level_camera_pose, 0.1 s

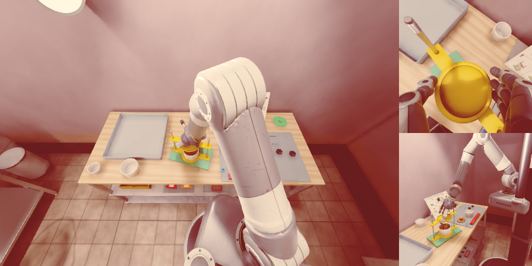R -64 781 491, -17 89 42, 85 -9 53, 119, tips 0 -76 177, 30 62 179, 0 67 178, -30 73 177. Base. Head 19 55. Camera 980, 0 82 57, 100 0 0
R484695373483589542585491553119t500500500i500500500m500500500r500500500 B500500500 E500500

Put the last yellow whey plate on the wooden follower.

R484704373482589542584492553104t500510501m500495500r500489501
